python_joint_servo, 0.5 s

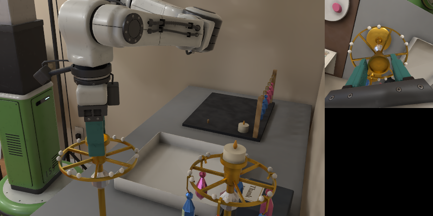R joints 31 81 78 80 -79 -100 -133, 492 -518 1062, 1 0 -100, -40 92 0, 55. Torso joints 483. Base. Camera 759 -1019 1367, -24 89 -39, 96 27 1
arm.servo_j([0.543, 1.420, 1.365, 1.404, -1.379, -1.750, -2.325])
arm.gripper.move(0.055)
torso.move(0.483)
base.move(0.000, 0.000, 0.000)

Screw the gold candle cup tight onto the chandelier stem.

arm.servo_j([0.542, 1.420, 1.364, 1.404, -1.379, -1.751, -2.323])
arm.gripper.move(0.040)
